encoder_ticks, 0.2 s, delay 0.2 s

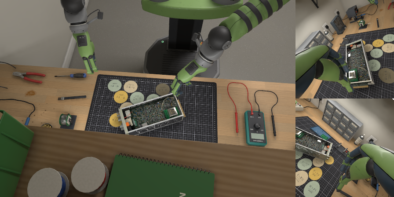R joints 56 20 47 110 -39 22 -3, 610 -394 225, 0 0 -100, 98 22 0, 32, tips 15 17 147, 23 65 144, 6 65 144. L joints 9 47 40 95 -60 30 11, 668 -17 193, 0 0 -100, -67 74 0, 37, tips 15 -15 146, 23 -67 144, 6 -67 144. Torso joints 535. Camera 1134 -72 1027, -43 -9 -90, -11 99 -5
2687,2275,2582,3302,1604,2294,2014,32,15,17,147,23,65,144,6,65,144,2146,2587,2505,3132,1367,2392,2179,37,15,-15,146,23,-67,144,6,-67,144,535

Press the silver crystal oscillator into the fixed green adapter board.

2686,2275,2581,3303,1603,2293,2015,33,15,17,147,23,65,144,7,65,143,2152,2582,2512,3140,1356,2393,2199,37,15,-14,146,23,-67,144,6,-67,144,535
